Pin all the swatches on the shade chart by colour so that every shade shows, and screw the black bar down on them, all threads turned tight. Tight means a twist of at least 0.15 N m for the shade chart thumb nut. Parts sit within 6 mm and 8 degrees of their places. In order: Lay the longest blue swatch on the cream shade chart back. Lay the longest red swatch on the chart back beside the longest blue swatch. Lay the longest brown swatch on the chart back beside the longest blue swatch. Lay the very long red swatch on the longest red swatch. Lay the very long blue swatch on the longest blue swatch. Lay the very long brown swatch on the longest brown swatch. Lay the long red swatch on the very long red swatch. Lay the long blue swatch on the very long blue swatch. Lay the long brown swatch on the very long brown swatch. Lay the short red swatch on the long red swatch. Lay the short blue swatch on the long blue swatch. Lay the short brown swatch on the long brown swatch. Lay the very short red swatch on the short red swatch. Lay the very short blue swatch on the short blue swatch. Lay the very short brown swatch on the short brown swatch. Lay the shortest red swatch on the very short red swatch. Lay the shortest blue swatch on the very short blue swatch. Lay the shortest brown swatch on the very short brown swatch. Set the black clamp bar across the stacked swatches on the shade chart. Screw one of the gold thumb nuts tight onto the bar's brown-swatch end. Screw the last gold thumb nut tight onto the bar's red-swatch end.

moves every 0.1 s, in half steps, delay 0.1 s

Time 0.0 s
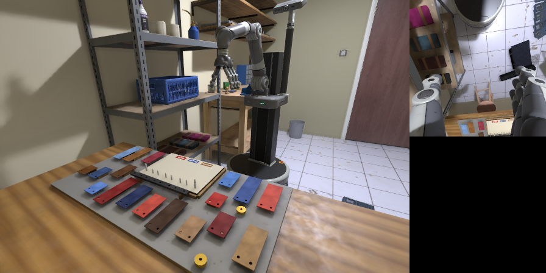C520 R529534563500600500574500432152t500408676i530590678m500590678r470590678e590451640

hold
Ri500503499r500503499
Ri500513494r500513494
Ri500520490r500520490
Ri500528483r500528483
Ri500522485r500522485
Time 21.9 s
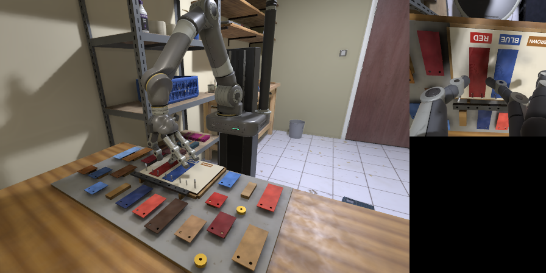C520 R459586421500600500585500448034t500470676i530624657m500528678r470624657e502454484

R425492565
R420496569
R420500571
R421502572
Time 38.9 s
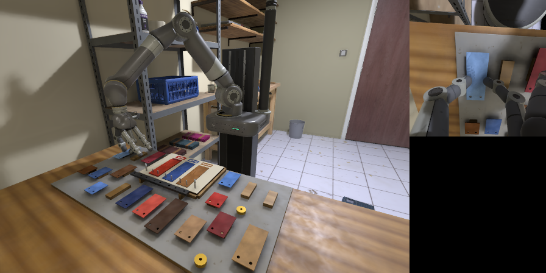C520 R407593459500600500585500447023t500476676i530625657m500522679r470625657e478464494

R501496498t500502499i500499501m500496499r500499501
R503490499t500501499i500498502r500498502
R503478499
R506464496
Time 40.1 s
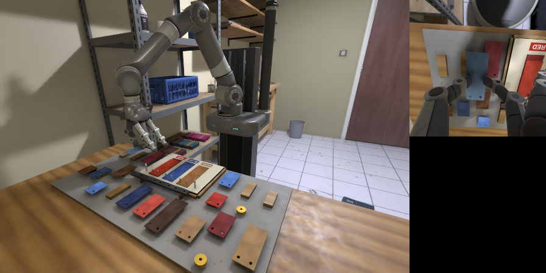C520 R431580442500600501585501447022t500476676i530623659m500521679r470623659e495455491

R581500438501500498500
R583500437
R582500436501500498500
R581500438
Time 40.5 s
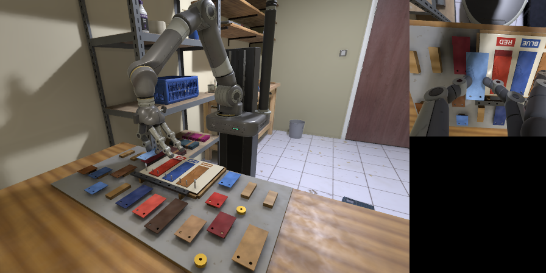C520 R449580428500600502585501447022t500476676i530623659m500521679r470623659e501453488

R580502440501500498500
R577504442
R566508451501500498500
R552512462
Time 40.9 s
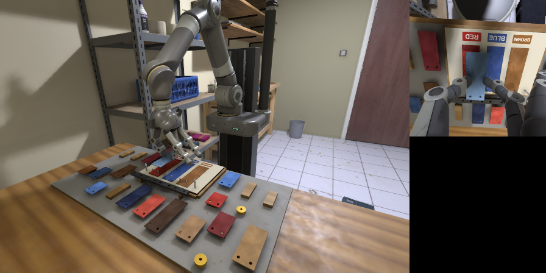C520 R466581415501600503585501447022t500476676i530623659m500521679r470623659e505454483

R530516476
R511518490
hold
R500504500
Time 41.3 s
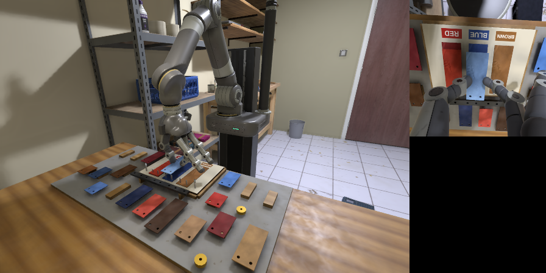C520 R474584409501600504585501447022t500476676i530623659m500521679r470623659e505455479

hold
hold
R499504502
R500508504
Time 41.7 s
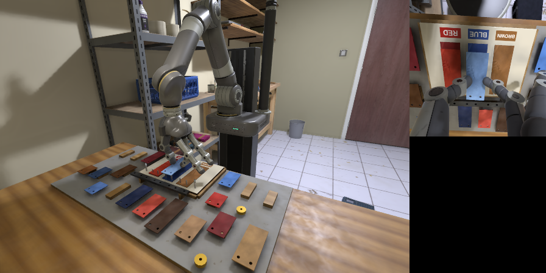C520 R474585409502600503585500447022t500476676i530623659m500521679r470623659e504455478

R501508503
R500508500
R500512500500498500500
R500516500
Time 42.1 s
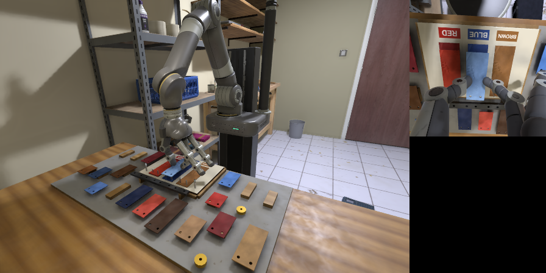C520 R474587409502600503585500447022t500476676i530623659m500521679r470623659e504456478

R500518500
R500516500
R500510500
hold
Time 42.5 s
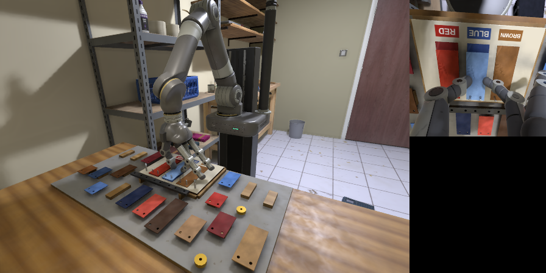C520 R474590409502600503585500448022t500476676i530623659m500521679r470623659e502457476

hold
hold
R498498499t500500499m500499499
R500496500t500497499i500501499m500503499r500501499
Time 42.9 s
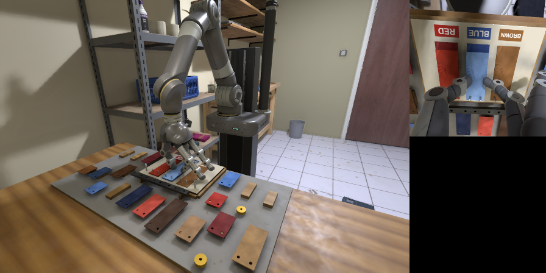C520 R474590409502600503585500448022t500476676i530623659m500521679r470623659e502457476

R500490500t500494499i500502498m500506499r500502498
R500478496m500507500
R498468484t500496500i500503497m500505500r500503497
R500472452m500502500
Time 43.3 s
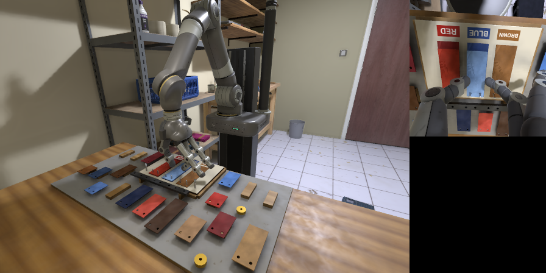C520 R474587408502600503585500448033t500471675i530622659m500527678r470622659e503456477

R500482419
R500494399497500501500
R498498394
R498500394
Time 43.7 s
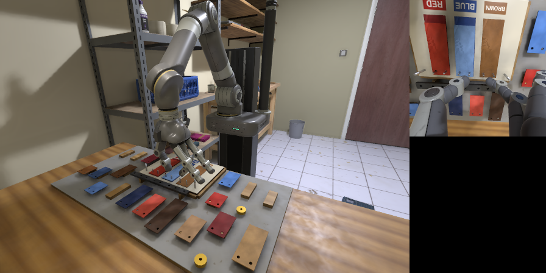C520 R474583390501600502585500448035t500470676i530622659m500528678r470622659e501460469

R499502392497500501500
R500504394497500503500
R499508401
R500518417495500502500
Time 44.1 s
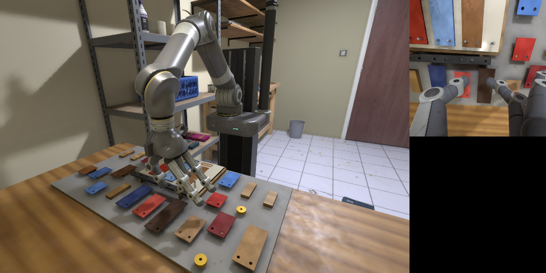C520 R474584367500600502585501447035t500470676i530622659m500528678r470622659e498472454

R499526438
R500526467497500501500
R500524491
R500514500
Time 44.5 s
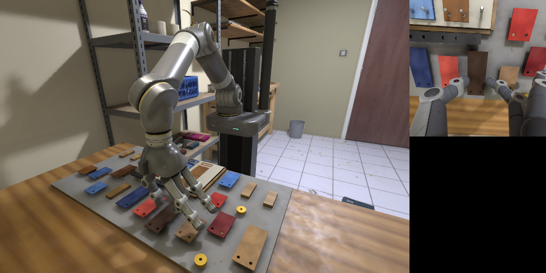C520 R473589356500600501585500447035t500470676i530622659m500528678r470622659e497482444

hold
R500500500
hold
hold
R500504500
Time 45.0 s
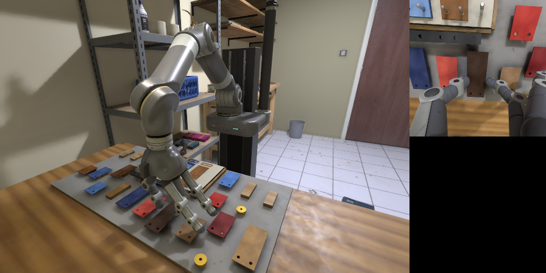C520 R474590356500600500585500447035t500470676i530622659m500528678r470622659e497483444

R500512500t500503500i500503497m500496500r500503497
R499514502t500504500m500495500
R499510502m500495500
Rt500504500i500503497m500495500r500503497
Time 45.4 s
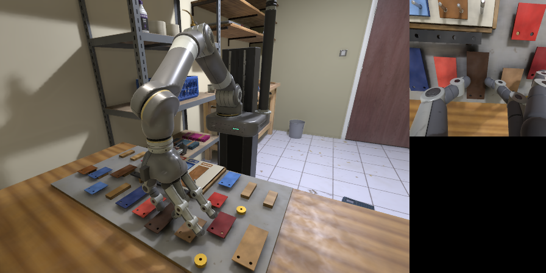C520 R473593356500600500585500447029t500472675i530622660m500525678r470622660e496483443

Rt500504500m500495500
Rt500504501m500495500
Rt500504501m500500499
R500496500t500500499i500503497m500498499r500503497
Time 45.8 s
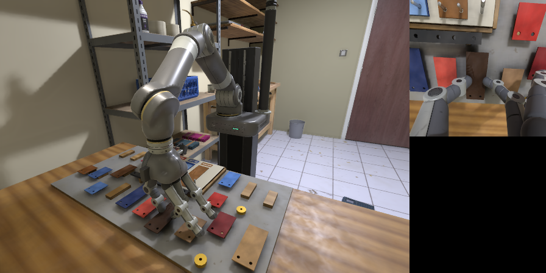C520 R473593356500600500585500447022t500475676i530621660m500521679r470621660e496484443

R500490500t500499499i500502498r500502498
R502478501t500499499
R504464506i500502498r500502498
R509452528
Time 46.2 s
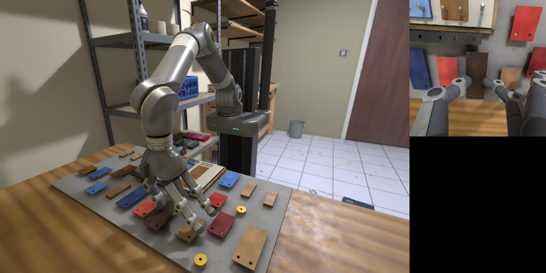C520 R474590356500600500585500447023t500474676i530620662m500521678r470620662e497483444

R516450556501500498500
R524462577503500499500
R528480588503500499500
R530492593503500497500
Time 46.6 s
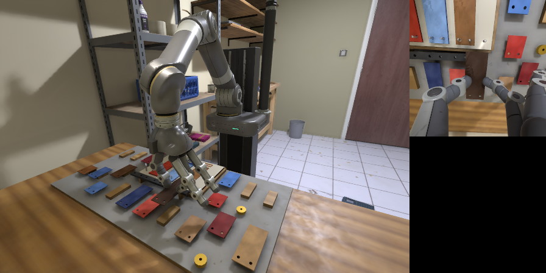C520 R478581369500600500585500448023t500474676i530618663m500521678r470618663e500471454

R529498596
R530502593503502497500
R529504586
R524508572504500500500
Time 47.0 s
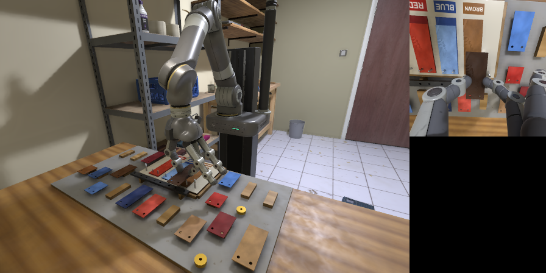C520 R485580389501600501585500447023t500474676i530618663m500521678r470618663e505460468

R517512558
R511516534503500499500
R505518513
R501512503
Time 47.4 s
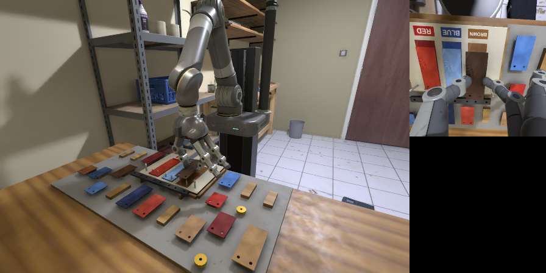C520 R488583400501600503585500447023t500474676i530618663m500521678r470618663e508455475

hold
hold
hold
R500506500497500501500
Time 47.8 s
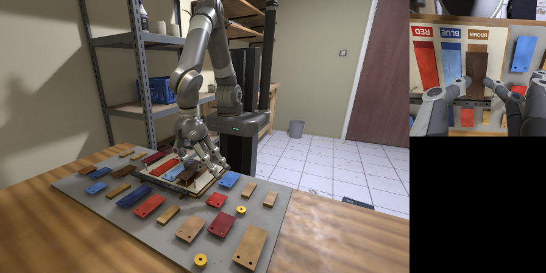C520 R488584400502600503585500447023t500474676i530618663m500521678r470618663e508456474

R501510503494500504500
R503510503
R502508501497500501500
R500512500
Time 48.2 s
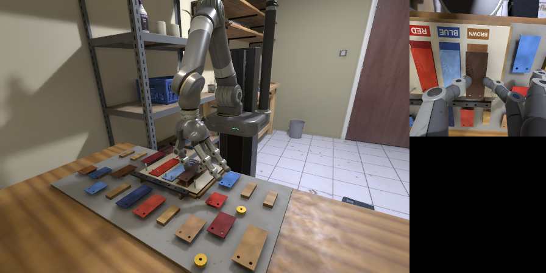C520 R488586401500600500585500447023t500474676i530618663m500521678r470618663e508455475

R498516499
R498516499
R500516500
hold
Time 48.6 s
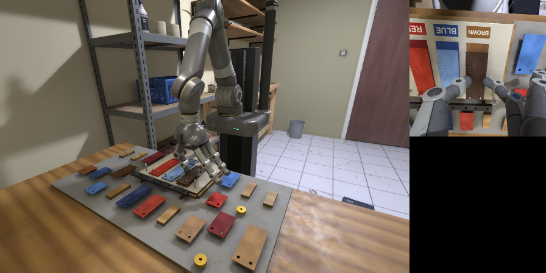C520 R488590400500600500585500447023t500474676i530618663m500521678r470618663e507456474

hold
hold
R500500500
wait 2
Ri500503497m500499500r500503497
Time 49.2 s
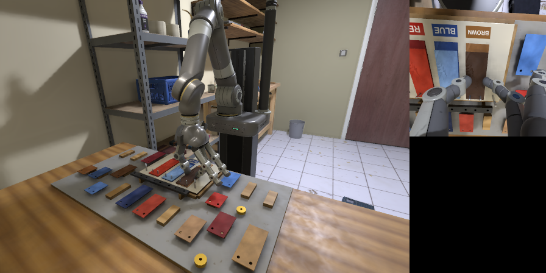C520 R488590401500600500585500447023t500474676i530618663m500521678r470618663e507457473

R500498500t500498500m500502500
R500494500t500496500i500506494m500506500r500506494
R500490500t500496500i500508493m500507500r500508493
R497480503
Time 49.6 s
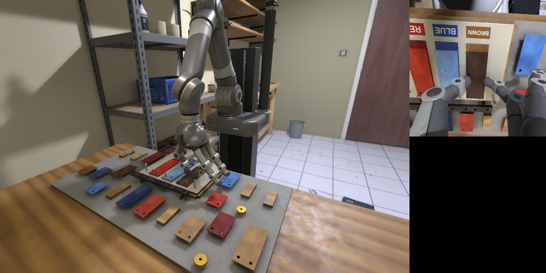C520 R488590401500600500585500447029t500472676i530617663m500524678r470617663e507456473

R489470510t500498500
R465472533
R441480557i500504496r500504496
R426490572
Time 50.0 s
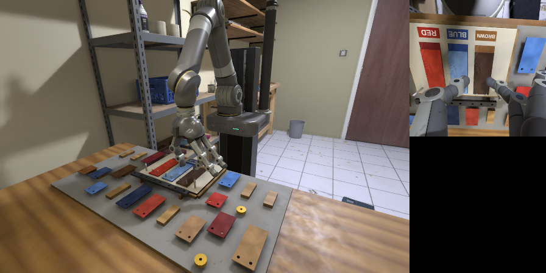C520 R483584405500600500585500447035t500470676i530622660m500528678r470622660e508454478

R425496574i500504496r500504496
R425500574
R425500574
R424500575
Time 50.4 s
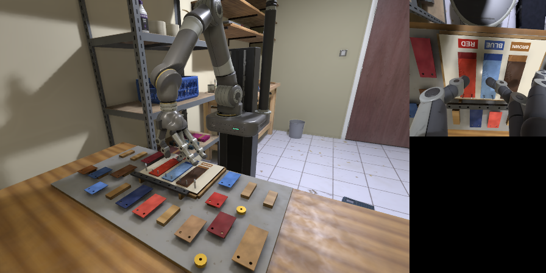C520 R466583422500600500585500447035t500470676i530622660m500528678r470622660e507452486

R423500573
R426504572
R430510567
R441518557
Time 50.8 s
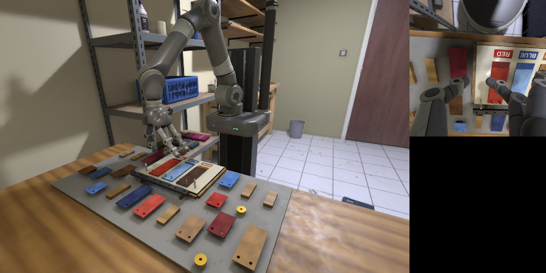C520 R450584438500600500585500447035t500470676i530622660m500528678r470622660e504451492

R457526542
R478526521
R493524506
R500514500
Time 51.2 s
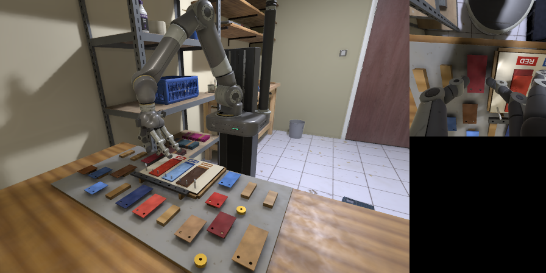C520 R442589445500600500585499447035t500470676i530622660m500528678r470622660e498453492

hold
hold
hold
R500506500
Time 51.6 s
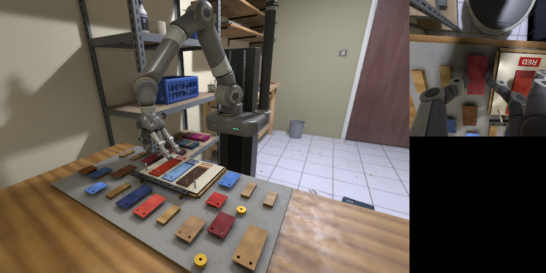C520 R442590445500600500585500447035t500470676i530622660m500528678r470622660e497454492

R500512500t500504500i500503497m500495500r500503497
R500512500t500505500
R500510500t500505500m500495500
Rt500505500m500494500
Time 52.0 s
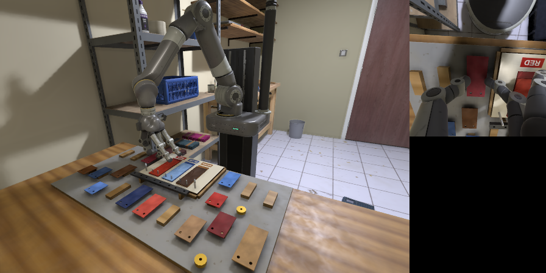C520 R442593445500600500585500447028t500473676i530621660m500524678r470621660e496454491

Rt500505500m500495500
Rt500505500m500499500
Rt500506500m500500499
R500498500t500506500
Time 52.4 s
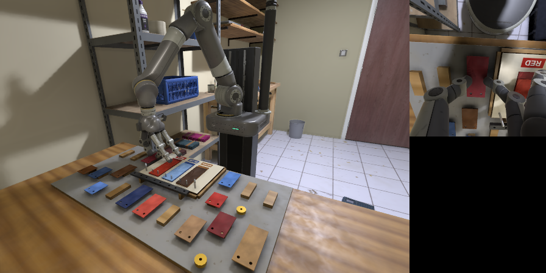C520 R442593445500600500585500447024t500476676i530621661m500523679r470621661e496454491

R501492498t500506499
R501480498t500502499m500496499
R504466495i500503497r500503498
R514452478i500502498r500502498
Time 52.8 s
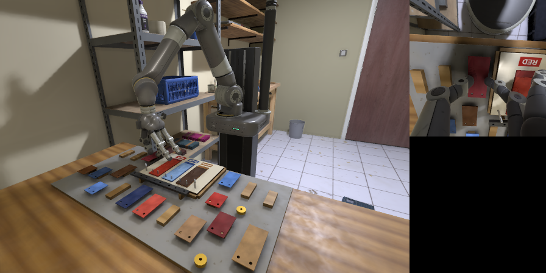C520 R442590445500600500585500447022t500479676i530621661m500525679r470621661e497454492

R525448454503500499500
R537464433r500499501
R544482421503500497500
R547496420
